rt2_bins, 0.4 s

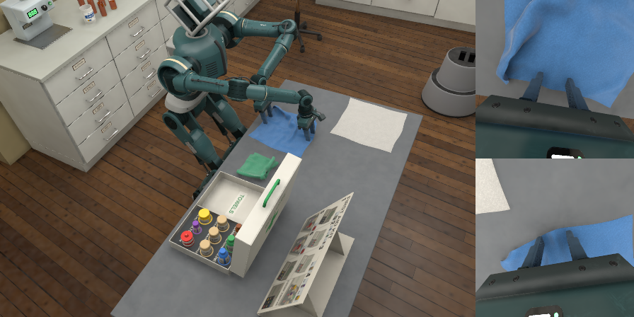R 611 -26 15, 20 0 -98, -2 -100 -1, 44. L 380 -5 15, 22 0 -98, -1 -100 0, 44. Base. Camera 1055 -1300 1343, -38 56 -74, 87 49 -8

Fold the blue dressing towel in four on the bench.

0 128 128 128 128 128 128 167 128 128 128 128 128 128 168 128 128 128
